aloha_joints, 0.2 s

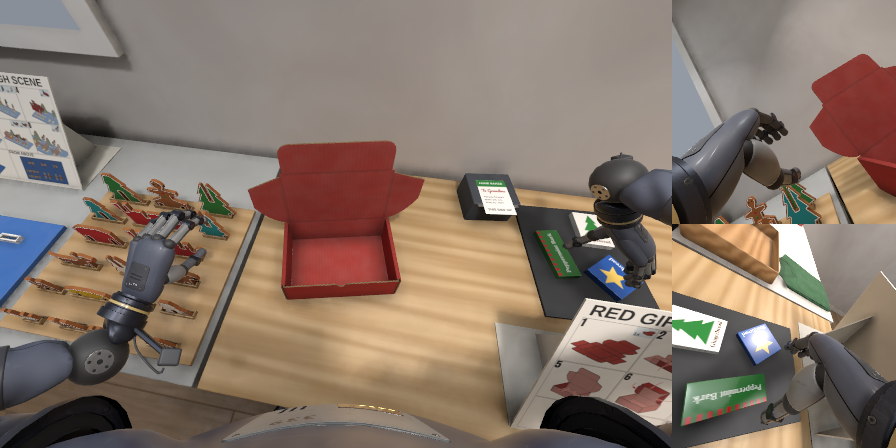R joints 82 74 -108 90 65 -94 145, 409 -566 900, 0 0 -100, -54 -84 -1, 96, tips 15 -12 123, 21 105 125, 4 106 125, -13 107 122, -28 104 102. L joints -9 84 -52 132 90 59 -41, 401 254 999, 82 -28 -50, -48 16 -86, 55, tips 15 -12 124, 21 -82 125, 4 -82 125, -13 -82 122, -28 -84 109. Torso joints 749. Base. Head 0 55. Camera 122 0 1449, 57 0 -82, 0 -100 0
[-0.158, 1.466, -0.901, 2.306, 1.572, 1.025, -0.722, 0.57, 0.015, -0.012, 0.124, 0.021, -0.082, 0.125, 0.004, -0.082, 0.125, -0.013, -0.082, 0.122, -0.028, -0.084, 0.109, 1.435, 1.287, -1.880, 1.576, 1.134, -1.646, 2.523, 1.00, 0.015, -0.012, 0.123, 0.021, 0.105, 0.125, 0.004, 0.106, 0.125, -0.013, 0.107, 0.122, -0.028, 0.104, 0.102, 0.749, 0.000, 0.000, 0.000, 0.000, 0.969]

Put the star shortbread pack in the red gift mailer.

[-0.156, 1.467, -0.900, 2.307, 1.574, 1.023, -0.721, 0.57, 0.015, -0.012, 0.124, 0.021, -0.082, 0.125, 0.004, -0.082, 0.125, -0.013, -0.082, 0.122, -0.028, -0.084, 0.109, 1.424, 1.283, -1.902, 1.432, 1.203, -1.623, 2.550, 1.00, 0.015, -0.013, 0.124, 0.021, 0.106, 0.124, 0.004, 0.106, 0.125, -0.013, 0.106, 0.122, -0.028, 0.104, 0.102, 0.748, 0.000, 0.000, 0.000, 0.001, 0.969]
